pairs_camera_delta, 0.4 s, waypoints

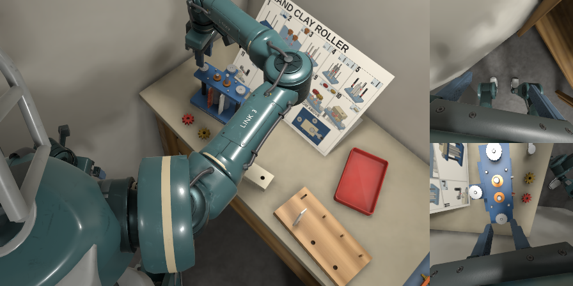R -30 -238 996, -3 45 89, -49 78 -40, 34. L -376 86 1018, -1 29 96, 99 13 -3, 110. Base. Camera 981, 3 -45 -89

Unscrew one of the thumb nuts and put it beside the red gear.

R: position x=-1 y=+18 z=+33 rotation rx=-0.1 ry=+1.7 rz=+3.4 | L: position x=+0 y=+0 z=+0 | base forward=+0 left=+0 turn_left=+0.0
